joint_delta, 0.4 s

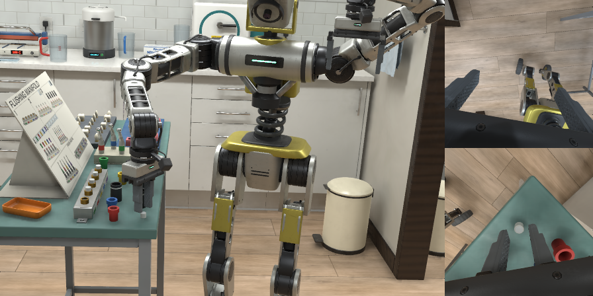R joints 83 23 -99 54 -89 77 -42, 578 -193 34, 0 0 -100, 96 -28 0, 29. L joints -13 130 43 106 135 -99 40, 337 272 390, 0 0 -100, 0 -100 0, 110. Torso joints 474. Base. Camera 1832 334 626, -92 -24 -30, -27 96 5

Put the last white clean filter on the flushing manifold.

R482491497483495483488500 B500500500
